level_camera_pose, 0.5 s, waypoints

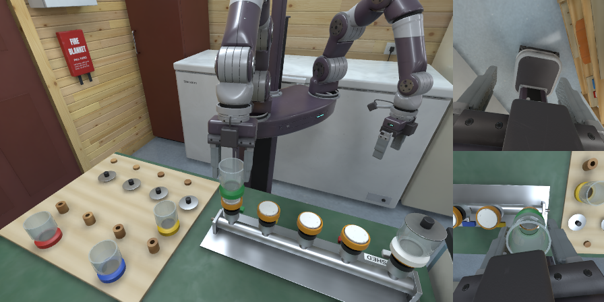R 6 327 416, -4 98 -17, -98 0 21, 58. L 534 442 675, 0 100 0, -86 0 -51, 94. Base. Camera 537, -1 54 84, 100 2 0
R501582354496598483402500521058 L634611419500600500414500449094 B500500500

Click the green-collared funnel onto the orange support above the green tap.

R501587354496598483402500521049
